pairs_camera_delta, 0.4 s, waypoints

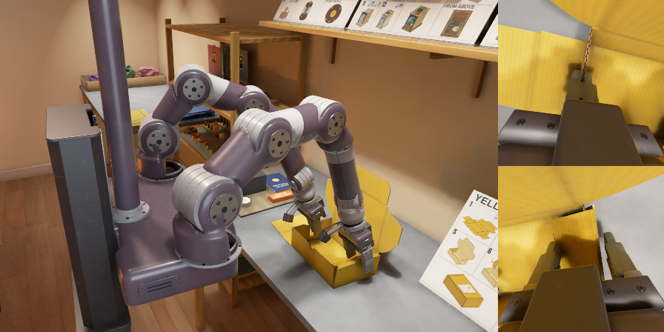R 316 269 1135, 26 84 48, 42 35 -84, 66. L 220 204 1302, 31 75 58, 48 40 -78, 3. Base. Camera 756, 2 -92 -40

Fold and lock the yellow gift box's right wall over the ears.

R: position x=+3 y=+23 z=+0 rotation rx=+4.4 ry=+2.3 rz=-6.2 grip=-30 | L: position x=-2 y=+7 z=+4 rotation rx=+1.0 ry=+0.3 rz=+1.1 grip=-3 | base forward=+0 left=+0 turn_left=+0.0
